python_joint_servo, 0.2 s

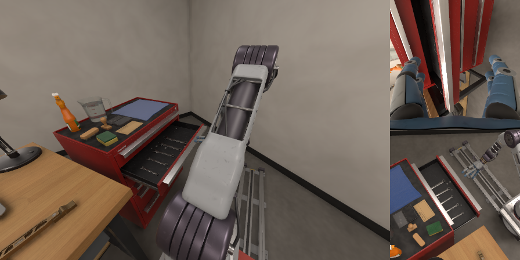R joints 97 47 115 73 58 20, 432 -492 849, 81 -2 -58, -58 1 -81, 126, tips 18 -74 147, 18 74 147, -18 74 147, -18 -75 147. Torso joints 403. Camera 248 107 1394, 31 -78 -54, -93 -37 0
arm.servo_j([1.687, 0.822, 2.010, 1.274, 1.009, 0.358])
arm.gripper.move(0.126)
arm.move_thumb(0.018, -0.074, 0.147)
arm.move_index(0.018, 0.074, 0.147)
arm.move_middle(-0.018, 0.074, 0.147)
arm.move_ring(-0.018, -0.075, 0.147)
torso.move(0.403)

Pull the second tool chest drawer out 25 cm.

finish()
